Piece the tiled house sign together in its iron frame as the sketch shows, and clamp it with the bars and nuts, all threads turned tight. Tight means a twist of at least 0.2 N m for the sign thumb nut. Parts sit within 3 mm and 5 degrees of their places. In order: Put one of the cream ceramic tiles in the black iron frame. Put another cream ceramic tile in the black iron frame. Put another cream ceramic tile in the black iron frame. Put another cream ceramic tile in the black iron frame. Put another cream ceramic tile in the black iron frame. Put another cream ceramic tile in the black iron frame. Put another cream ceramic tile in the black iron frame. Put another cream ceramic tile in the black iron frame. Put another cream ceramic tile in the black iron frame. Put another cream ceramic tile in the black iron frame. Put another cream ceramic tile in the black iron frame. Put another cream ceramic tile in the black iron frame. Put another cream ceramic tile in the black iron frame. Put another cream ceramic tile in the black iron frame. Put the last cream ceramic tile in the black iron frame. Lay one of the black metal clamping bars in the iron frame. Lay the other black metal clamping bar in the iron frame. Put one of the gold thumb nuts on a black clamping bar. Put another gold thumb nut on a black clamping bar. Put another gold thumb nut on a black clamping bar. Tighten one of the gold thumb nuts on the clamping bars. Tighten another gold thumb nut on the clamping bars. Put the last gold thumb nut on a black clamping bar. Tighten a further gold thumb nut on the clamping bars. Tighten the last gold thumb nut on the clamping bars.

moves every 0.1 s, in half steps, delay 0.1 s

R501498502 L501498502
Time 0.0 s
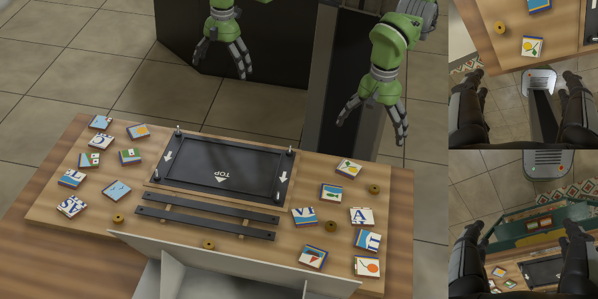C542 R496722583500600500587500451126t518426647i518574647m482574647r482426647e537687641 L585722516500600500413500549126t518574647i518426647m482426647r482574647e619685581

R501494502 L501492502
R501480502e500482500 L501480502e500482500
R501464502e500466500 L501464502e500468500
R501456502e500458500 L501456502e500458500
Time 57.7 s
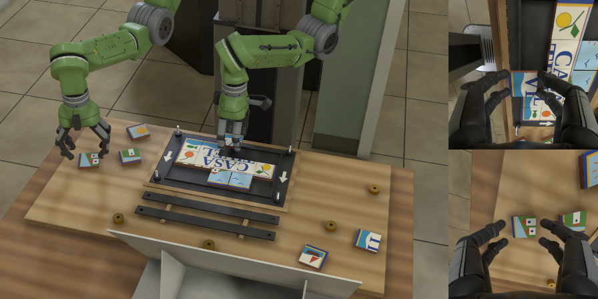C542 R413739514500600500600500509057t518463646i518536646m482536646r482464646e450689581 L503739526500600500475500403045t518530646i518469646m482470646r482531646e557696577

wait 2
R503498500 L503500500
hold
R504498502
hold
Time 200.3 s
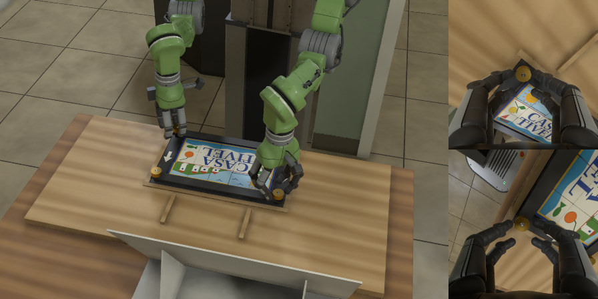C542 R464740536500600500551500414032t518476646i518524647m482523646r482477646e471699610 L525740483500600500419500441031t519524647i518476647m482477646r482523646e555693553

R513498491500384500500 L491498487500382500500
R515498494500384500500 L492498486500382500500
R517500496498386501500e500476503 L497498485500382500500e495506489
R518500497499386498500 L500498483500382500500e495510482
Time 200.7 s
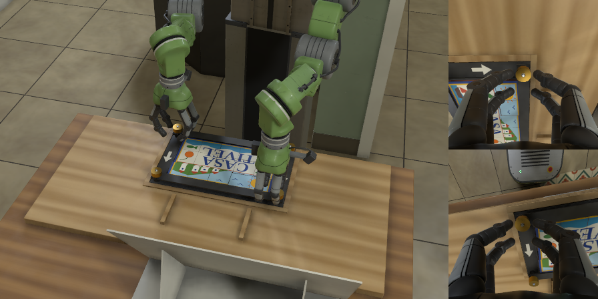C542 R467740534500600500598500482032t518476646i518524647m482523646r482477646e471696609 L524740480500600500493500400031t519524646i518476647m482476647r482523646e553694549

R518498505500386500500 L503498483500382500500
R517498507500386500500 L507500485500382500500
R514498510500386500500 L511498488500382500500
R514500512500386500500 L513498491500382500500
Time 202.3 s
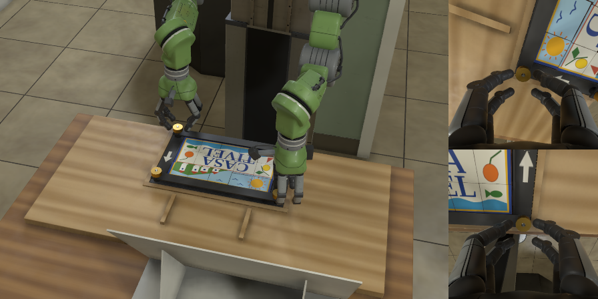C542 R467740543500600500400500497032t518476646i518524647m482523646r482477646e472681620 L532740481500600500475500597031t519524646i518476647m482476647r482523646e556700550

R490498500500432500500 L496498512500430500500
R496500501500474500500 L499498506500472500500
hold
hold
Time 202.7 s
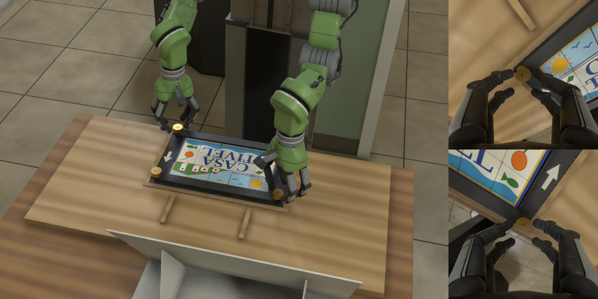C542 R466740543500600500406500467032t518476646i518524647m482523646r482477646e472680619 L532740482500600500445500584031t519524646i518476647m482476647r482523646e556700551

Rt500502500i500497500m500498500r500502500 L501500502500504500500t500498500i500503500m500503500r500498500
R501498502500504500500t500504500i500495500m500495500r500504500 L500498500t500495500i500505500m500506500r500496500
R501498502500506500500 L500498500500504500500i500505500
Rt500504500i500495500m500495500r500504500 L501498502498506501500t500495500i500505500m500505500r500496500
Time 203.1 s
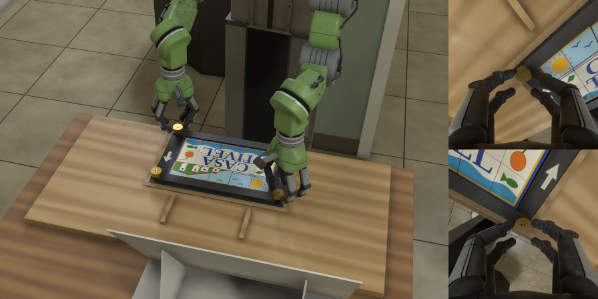C542 R466740543500600500405500469025t518479646i518520647m482520646r482480646e472680619 L532740482500600500447500585024t519520646i518480647m482481647r482520646e556700551

R500500503500504500500t500504500r500504500 L500500503498506501500t500497499i500505498m500505498r500496499
R501500502500512500500t500510496i500484494m500485494r500515494 L501500502500512500500t500488496i500518493m500517493r500484494
R509500503498550501500t500519492i500473487m500475488r500526488 L504498495500550500500t500481491i500530485m500527486r500473487
R515500504498590501500t500519491i500472486m500475487r500524488 L505498487500592500500t500481491i500530485m500525487
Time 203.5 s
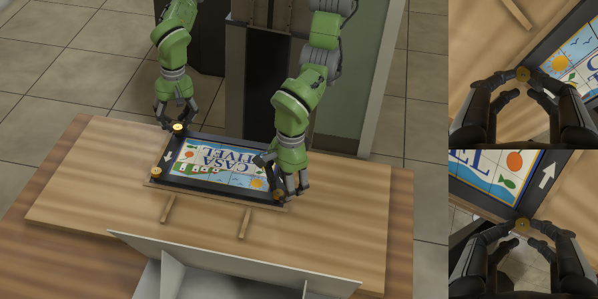C542 R467740543500600500401500485020t518482646i518518646m482507642r482493642e472681620 L532740481500600500463500593019t519517646i518482646m482495642r482507642e556700551

R518498502499610498500t500519492i500472487m500484492r500516493 L503498483500614500500t500482492i500528487m500514493r500486493
R518498497499614498500i500472487 L499496484500618500500t500484494i500524490m500510496r500490496
R517498493500616500500t501519492i500471487 L496498483500618500500t500486494i500521491m500508497r500492497
R515498490500616500500t501517493i500473488m500487494r500513494 L492498486498618501500t500487496i500520493m500507498r500493498
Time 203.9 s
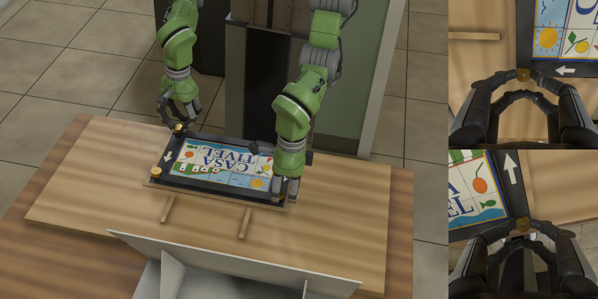C542 R470740542500600500421500562019t518483646i518517646m482505642r482495642e472685619 L532740477500600501544499590018t519518646i518483646m482495642r482507642e555698548

R511498488500614500500t501515494i500476490m500489495r500510495 L489498488498620501500t500488496i500517494m500505499r500495499
R509498484500614500500t500513495i500478491m500491496r500508496 L486498490500620500500t500489497i500515495m500503499r500497499
R506498484500614500500t500512496i500480492m500493497r500506497 L484498494500618500500t499491497i500513496m500501500r500499500
R501498484499614498500t500511496i500481493m500494498r500505498 L483498497498618501500t499493498i500510497m500498501r500502501
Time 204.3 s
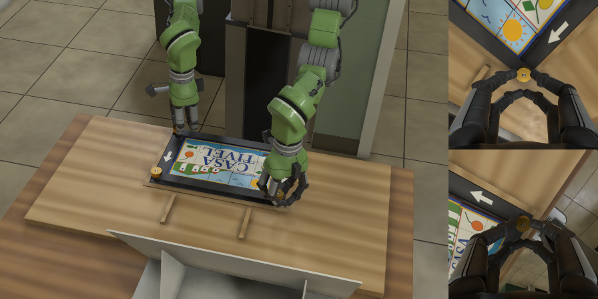C542 R472740539500600500494500600019t518482646i518518646m482506642r482494642e471689615 L529740475500600501597500524019t519518647i518483647m482495643r482507643e554696545

R499498484498614501500t500510496i500483493m500495498r500504498 L482498503498618501500t499495498i500507497m500496501r500504501
R494498485500614500500t500510497i500484494m500497499r500502499 L483498504500618500500t500496498i500506498m500495501r500505501
R491498487500614500500t500509497i500486495m500498499r500501499 L484500509500618500500t500497499i500505499m500495502r500505502
R488498489500614500500t500508497 L486498512500618500500i500504499m500495502r500504502
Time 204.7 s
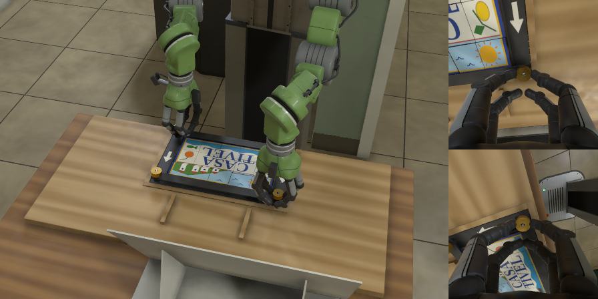C542 R471740536500600500570500572020t518482646i518518646m482506643r482493643e471692611 L525740476500600500581500441021t519518647i518482647m482490644r482512645e553695546

R486498490500614500500t500508497i500487496m500499500r500501500 L489498515500618500500t500494498i500508497m500501500r500499500
R484498494500616500500t500507497i500488496m500501500r500500501 L493500517498618501500i500509497r500497499
R483498500500614500500i500489496 L497500519498618501500t500495498i500508497m500502499r500498499
R482498503500614500500t500507498m500501500r500499500 L499498520500618500500
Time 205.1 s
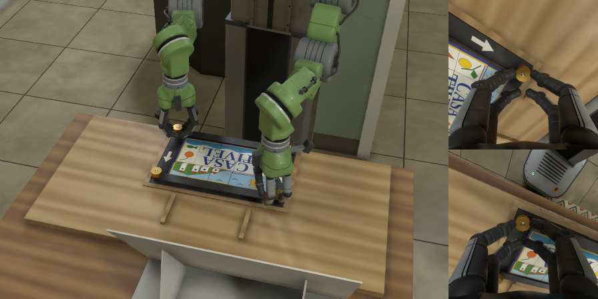C542 R467740534500600500600500496020t518482646i518518647m482507643r482492644e471695609 L524740479500600500508500400020t519518646i518482647m482490645r482511645e553694549

R485500506500614500500t500506498i500490496 L504498519500618500500t500496499i500507498m500499500r500501500
R485500510501614502500t501507498i500489496 L507498517500618500500
R488498514501614502500 L511498516500620500500i500508498
R489498515500614500500t501508497i500488496m500498499r500502499 L515500514500618500500i500509497m500501500
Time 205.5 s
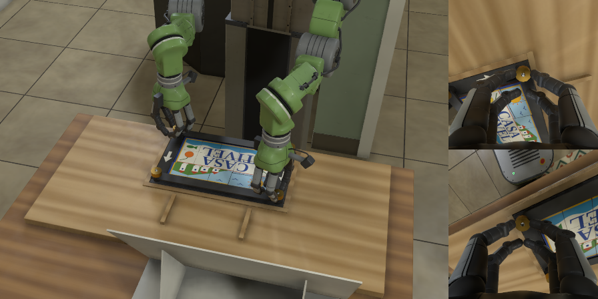C542 R464740536500600500564500423020t518481647i518517646m482508643r482492643e471698609 L525740483500600500429500430021t519518647i518481647m482489645r482512645e554693552

R493500517500614500500 L517498510500618500500i500508497
R497498519500614500500 L517498507500618500500m500500501
R501498519500614500500t500508497 L517498503500618500500i500507498e506494505
R505500518500614500500e501504516 L519498499500618500500t499497499i500506498m500498500r500501500e505496504
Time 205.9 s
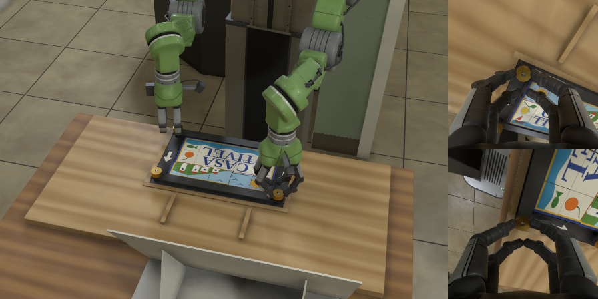C542 R463740539500600500486500401020t519482646i518517647m482507643r482492643e472701612 L528740484500600500400500508021t519518647i518481647m482490645r482512645e556691555

R508498519500616500500 L518498495500620500500m500498500r500502501
R510498515500606500500 L514500492498610501500i501505499m500497500r500503501
R507500510500568500500 L509500496498570501500i501505498m500499500r500501500
R503498505500526500500 L504498499500528500500t500495499i500507498m500501500r500499500
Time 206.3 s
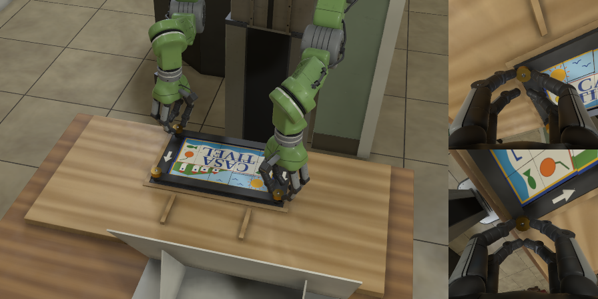C542 R464740542500600500425500434020t518482646i518518647m482507643r482492643e472701615 L531740482499600500431500572021t518518647i518481647m482487645r482514646e557689555

Ri500489496m500500501r500500501 Lt500494498i500509497m500503499r500497499
Rt500504499i500493498m500504502r500496502 Lt500493498i500510497m500505499r500496499
Ri500494498m500505502r500495502 Lt500494498i500509497m500503499
Rt500503499 Lt500495498i500507498m500501500r500500499
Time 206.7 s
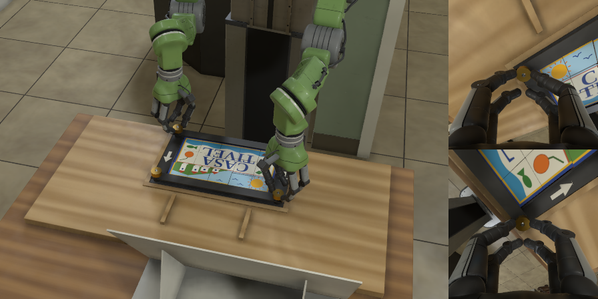C542 R464740542500600500424500435021t518481647i518518647m482509644r482490644e472701615 L531740482500600500433500574020t518518647i518482647m482491644r482511645e557689554

Ri500495498 Lt500496499i500506499m500497501r500503501
Lt500497499i500505499m500496501r500504501
Rt500505499i500494498 Li500504499m500496501
Ri501492498m500498500r500502500 Lt500497499m500497501r500503501
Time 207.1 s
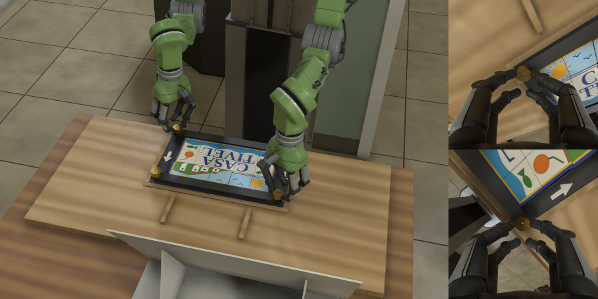C542 R464740542500600500424500435021t518481647i518518647m482512645r482488645e472701615 L531740482500600500432500574021t518519647i518482647m482488645r482514645e557689554

Rt500506498
Li500505498m500499500r500501500
Rt500505498m500501500r500500499 Lt500496499i500506498m500501500r500499500
Rt500504499i501494498r500498500 Lt500496498m500502499
Lt500495498r500498499
Rt500503499i500496498r500499500 Lt500497499i500505499
R501500502500498500500t500501500i500499500m500499500r500501500 L500498503500498500500t500499500i500501500m500499500r500501500
R501500502500496500500t500499500i500501500m500499500r500501500 L500498503500496500500t500501501i500499500m500498501
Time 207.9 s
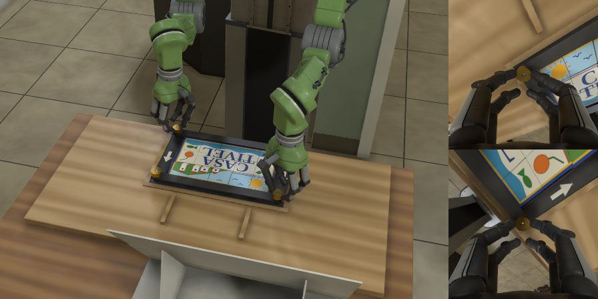C542 R464740542500600500424500435021t518481647i518519647m482511645r482488644e472701615 L531740482500600500432500573021t518519647i518481647m482488645r482514645e557689554

R501500502500496500500i500501500m500501500r500499500 L501500502500494500500t500502500i500498500m500497501r500503501
R500500500500482500500t500498500i500502500m500502500r500498500 L500500503500482500500t500502500i500498500m500496501r500504501
R497500495500442500500t500497500i500502500m500504500r500497500 L493500507500442500500t500503499i500497499m500496500r500504500
R493498490500404500500t500496500i500505500m500509501r500493501 L485498510500406500500t500504499i500496499m500492500r500506500
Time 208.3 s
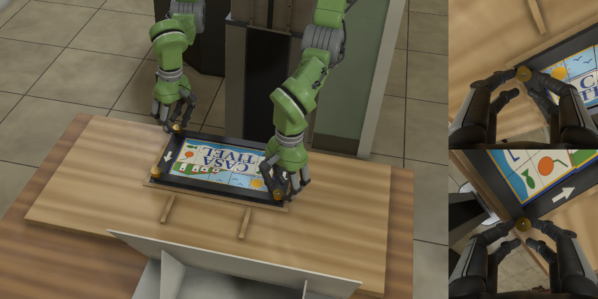C542 R464740541500600500438500421026t518479647i518521647m482512645r482487644e472701614 L531740483500600501419500558026t518521647i518479647m482485646r482517646e557690554

R492498486500386500500i500504499m500509501r500492501 L484498509499390498500r500505500
R497498485500384500500i500502500m500508502r500492502 L483498504499386498500t500501500i500498500m500494501r500504501
R500498483500384500500m500505501 L483498500498384501500r500503501
R504500485500384500500i500499500r500496501 L484500499498386501500
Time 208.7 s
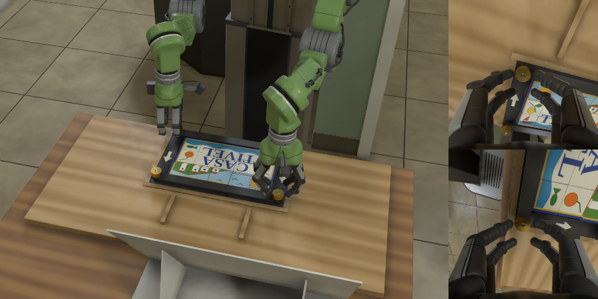C542 R463740538500600500517500402032t518476647i518524647m482522646r482479646e472699611 L527740484500600500402500480032t518524647i518476647m482478646r482522646e555692554

R508500487500384500500m500502500 L485500496500386500500m500499500
R512498489500384500500 L487498492500386500500
R512498489500384500500 L489498488500386500500
R515498494499386498500 L492498486500386500500
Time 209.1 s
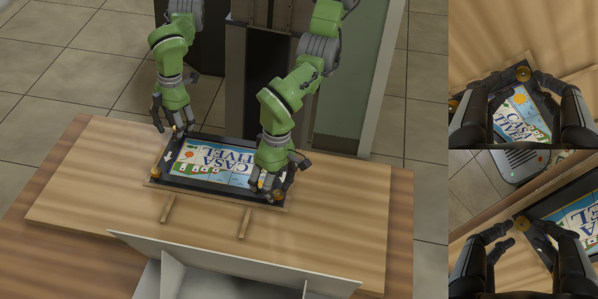C542 R465740535500600500586501448032t518476647i518524647m482523646r482476647e471696609 L524740482500600500449500414031t518523647i518476647m482477646r482523647e554694551

R518498497499386498500 L495498486500386500500
R517500500500384500500 L500498486498386501500
R518500505500384500500 L504498485498386501500
R517498507500384500500 L507498485500386500500
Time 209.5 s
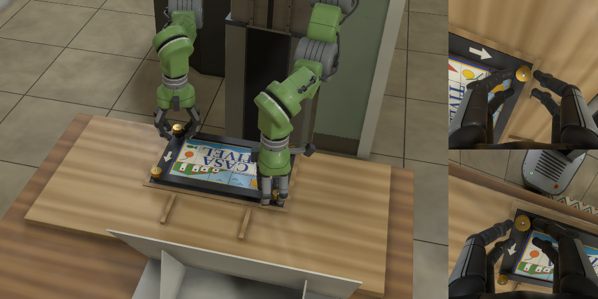C542 R469740534500600500595500530032t518476647i518524647m482523646r482476647e471694609 L524740478500600500530500405031t518523647i518476647m482477646r482523647e553695548

R515498511498386501500e500482514 L509500489500386500500
R513500515498386501500e500480517 L512500489500386500500
R510500518500384500500e500480517 L514498492500386500500
R507498517500384500500 L517498496500386500500
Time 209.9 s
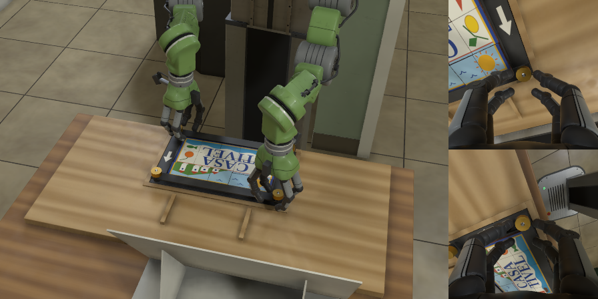C542 R472740537500600500541500591032t518476647i518524647m482523646r482476647e471690613 L526740475500600500591500458031t518523647i518476647m482477646r482523647e553696545

R503498518500384500500 L519498499500386500500
R501500519500398500500 L518498502500386500500
R500500510500442500500 L516498506500386500500
R501498504500480500500 L516500509500386500500
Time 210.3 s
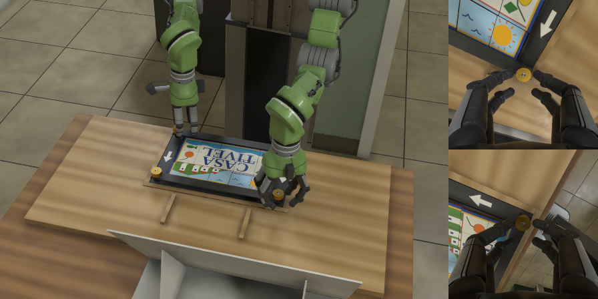C542 R472740540500600500475500597032t518476647i518524647m482523646r482476647e471687616 L530740475500600500592500540031t518523647i518476647m482477646r482523647e554697546

L514500512500386500500
L511498512500400500500
L506498508499440498500
hold
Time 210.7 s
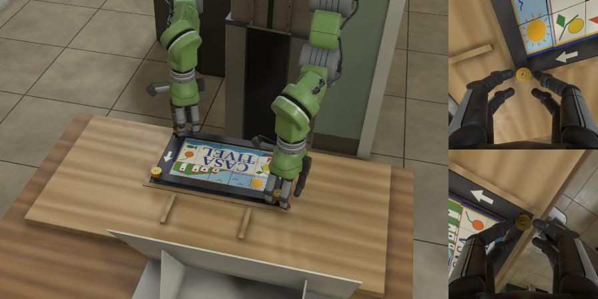C542 R472740540500600500473500596032t518476647i518524647m482523646r482476647e471687616 L532740477500600500547500588031t518523647i518476647m482477646r482523647e555699548

L500500503500498500500
hold
hold
R500500503500502500500t500505500i500496500m500497500r500504500 L501498502500502500500t500496500i500504500m500504500r500496500
R498500504500504500500t500506500i500495500m500496500r500505500 L502498503500504500500t500495500i500505500m500505500r500495500
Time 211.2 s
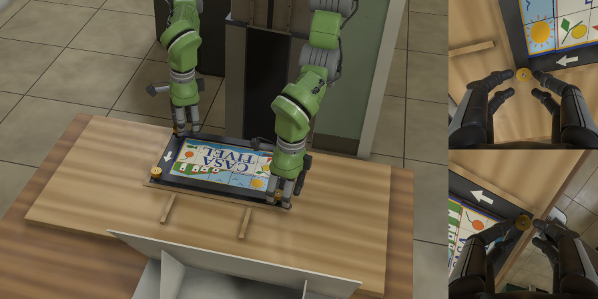C542 R472740540500600500474500597030t518477647i518523647m482523646r482477647e471687616 L532740477500600500547500588030t518523647i518477647m482477646r482523647e555699548

R500500503499506498500t500506500i500495500m500496500 L502500503500506500500t500495500i500505500r500495500
Rt500501500i500495500m500496500r500505500 L500500503500506500500t500495500i500505500m500505500r500495500
R500498503500504500500i500498500m500496500r500505500 L500498503500504500500t500499500i500501500m500501500r500499500
R500498503500512500500i500499499m500496500 L498498501500512500500t500488495i500519493m500517493r500483493
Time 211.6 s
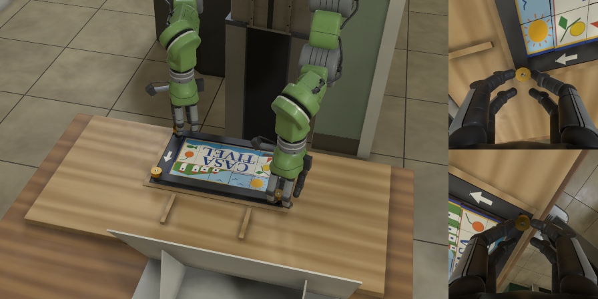C542 R472740540500600500477500597024t518479647i518519647m482518646r482483647e471687616 L532740477500600500550500587022t518518647i518480647m482483646r482517647e555699548

R501500494500550500500t500515494i500483493m500485494r500515494 L495500496500550500500t500477488i500534482m500531483r500469483
R500500486500590500500t500526488i500469484m500472485r500528485 L489498491500590500500t500474486i500539477m500534480r500466479
R497498485500608500500t500531485i500462478m500467480r500533479 L486498490500610500500t500477488i500535480m500521488r500479487
R494498485500612500500t501526487i500464480m500478487r500522486 L484496494500616500500t500477489i500534482m500520489r500480489
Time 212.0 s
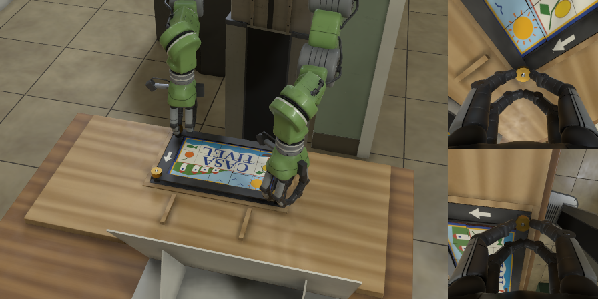C542 R472740537500600500531500595018t518483646i518517646m482506641r482495641e471690614 L530740476500600500588500548018t518516646i518483646m482495641r482505641e554697546

R491498487500614500500t501525489i500466482m500481490r500519489 L482496498498616501500i500533483m500519490r500481490
R489498491500614500500t501523490i500468484m500483491r500517491 L481496501498616501500t500478490i500532484m500518491
R485498493500614500500t500522491i500470486m500485493r500516492 L482496505500616500500m500517491r500482490
R483498497500612500500t500521491i500471487m500486493r500514493 L482496510500614500500t500479491i500530485m500516491r500483491
